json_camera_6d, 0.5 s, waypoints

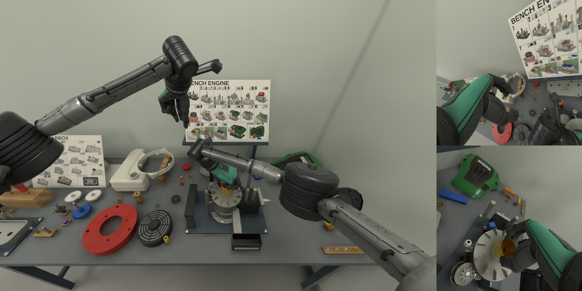R 38 169 618, 1 80 60, 99 7 -10, 38, tips 15 18 124, 24 71 125, 6 72 125, -10 43 56, -22 42 51. L -123 -84 497, 0 80 61, 56 50 -66, 41, tips 15 -19 124, 24 -75 125, 6 -75 125, -10 -40 66, -22 -39 59. Base. Head 0 35. Camera 699, 0 -80 -59
{"right": {"position": [0.038, 0.169, 0.618], "rotation": [0.124, -0.592, 0.797, 0.992, 0.068, -0.104], "gripper": 0.038, "thumb": [0.015, 0.018, 0.124], "index": [0.024, 0.071, 0.125], "middle": [0.006, 0.072, 0.125], "ring": [-0.010, 0.043, 0.056], "little": [-0.022, 0.042, 0.051]}, "left": {"position": [-0.123, -0.084, 0.497], "rotation": [0.830, -0.339, 0.442, 0.557, 0.503, -0.661], "gripper": 0.041, "thumb": [0.015, -0.019, 0.124], "index": [0.024, -0.075, 0.125], "middle": [0.006, -0.075, 0.125], "ring": [-0.010, -0.040, 0.066], "little": [-0.022, -0.039, 0.059]}, "base": [0.000, 0.000, 0.000], "head": [0.001, 0.620]}

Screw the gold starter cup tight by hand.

{"right": {"position": [0.038, 0.168, 0.618], "rotation": [0.106, -0.593, 0.798, 0.994, 0.058, -0.090], "gripper": 0.043, "thumb": [0.015, 0.015, 0.124], "index": [0.024, 0.074, 0.125], "middle": [0.006, 0.075, 0.125], "ring": [-0.011, 0.042, 0.056], "little": [-0.021, 0.042, 0.051]}, "left": {"position": [-0.124, -0.084, 0.496], "rotation": [0.831, -0.340, 0.442, 0.557, 0.503, -0.661], "gripper": 0.041, "thumb": [0.015, -0.019, 0.125], "index": [0.024, -0.075, 0.125], "middle": [0.006, -0.075, 0.125], "ring": [-0.010, -0.040, 0.066], "little": [-0.021, -0.039, 0.059]}, "base": [0.000, 0.000, 0.000], "head": [0.002, 0.619]}
